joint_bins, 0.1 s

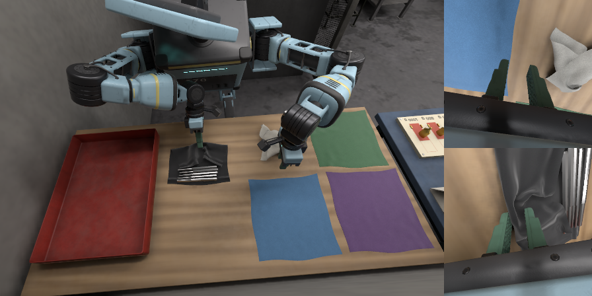R joints 148 17 -111 134 -106 76 29, 406 -50 878, 46 0 -89, 89 -1 46, 20. L joints 139 40 -94 89 -78 97 -46, 564 230 969, 1 0 -100, -100 9 -1, 27. Torso joints 326. Base. Camera 862 28 1597, -51 1 -86, 8 100 -4

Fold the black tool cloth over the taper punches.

130 132 133 126 141 127 119 47 127 126 129 131 128 127 130 56 128 128 128 128
